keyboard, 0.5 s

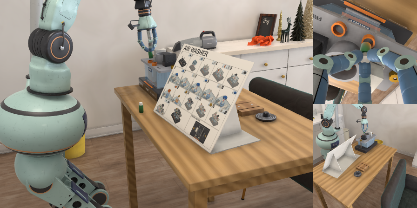R -42 284 1570, 10 99 -6, -20 8 98, 7, tips 0 -12 145, 11 6 146, -9 5 146. Base. Camera 496, -1 34 94, 100 4 0

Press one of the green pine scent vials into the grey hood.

> f9 i2 j4 z3
